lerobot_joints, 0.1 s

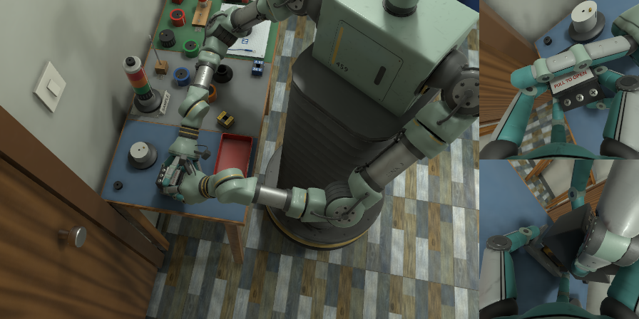R joints 10 45 -32 101 -147 24 -122, 550 -237 36, 79 44 -42, 61 -66 45, 126, tips 0 -43 147, 97 56 127, -41 41 147. L joints 47 -4 -60 71 -154 54 -108, 572 -226 80, 39 -69 -61, -88 -48 -1, 32, tips 0 57 146, 4 -6 146, -5 -6 146. Torso joints 422. Base. Camera 687 216 1146, -27 -31 -91, -70 71 -3
{"right_j1.pos": 10.1, "right_j2.pos": 44.7, "right_j3.pos": -32.2, "right_j4.pos": 101.2, "right_j5.pos": -146.7, "right_j6.pos": 23.6, "right_j7.pos": -121.7, "right_grip.pos": 89, "right_thumb_x.pos": 0.0, "right_thumb_y.pos": -43.0, "right_thumb_z.pos": 147.3, "right_index_x.pos": 97.2, "right_index_y.pos": 56.3, "right_index_z.pos": 127.0, "right_middle_x.pos": -41.3, "right_middle_y.pos": 40.6, "right_middle_z.pos": 147.2, "left_j1.pos": 46.9, "left_j2.pos": -4.0, "left_j3.pos": -60.3, "left_j4.pos": 70.6, "left_j5.pos": -153.7, "left_j6.pos": 54.4, "left_j7.pos": -108.3, "left_grip.pos": 22, "left_thumb_x.pos": 0.0, "left_thumb_y.pos": 56.8, "left_thumb_z.pos": 145.7, "left_index_x.pos": 4.1, "left_index_y.pos": -6.0, "left_index_z.pos": 145.7, "left_middle_x.pos": -5.0, "left_middle_y.pos": -5.9, "left_middle_z.pos": 146.1, "t1.pos": 422.3, "forward.pos": 0.0, "left.pos": 0.0, "turn_left.pos": 0.0}

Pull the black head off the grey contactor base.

{"right_j1.pos": 10.0, "right_j2.pos": 44.7, "right_j3.pos": -32.1, "right_j4.pos": 101.3, "right_j5.pos": -147.1, "right_j6.pos": 23.7, "right_j7.pos": -121.7, "right_grip.pos": 78, "right_thumb_x.pos": 0.0, "right_thumb_y.pos": -16.4, "right_thumb_z.pos": 139.3, "right_index_x.pos": 97.2, "right_index_y.pos": 56.3, "right_index_z.pos": 126.5, "right_middle_x.pos": -18.7, "right_middle_y.pos": 9.8, "right_middle_z.pos": 142.6, "left_j1.pos": 47.0, "left_j2.pos": -4.0, "left_j3.pos": -60.3, "left_j4.pos": 70.6, "left_j5.pos": -153.5, "left_j6.pos": 54.4, "left_j7.pos": -108.4, "left_grip.pos": 33, "left_thumb_x.pos": 0.0, "left_thumb_y.pos": 3.4, "left_thumb_z.pos": 129.1, "left_index_x.pos": -39.1, "left_index_y.pos": 22.2, "left_index_z.pos": 85.7, "left_middle_x.pos": 38.4, "left_middle_y.pos": 22.2, "left_middle_z.pos": 85.6, "t1.pos": 422.3, "forward.pos": 0.0, "left.pos": -0.1, "turn_left.pos": 0.0}
